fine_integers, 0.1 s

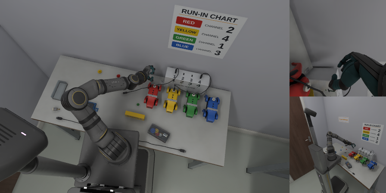R 510 -152 169, 11 -59 -80, 98 -6 18, 14, tips 14 20 91, 14 58 91, 5 37 62. Base. Camera -77 -158 1245, 38 4 -92, 10 -100 0
50975,-15164,16932,19094,16899,-4404,1442,1388,2007,9089,1417,5758,9138,530,3659,6205,0,0,0

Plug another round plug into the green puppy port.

49925,-12532,15029,19740,18821,-2860,1385,1385,2079,8996,1421,5836,9134,531,3658,6180,6,12,-1
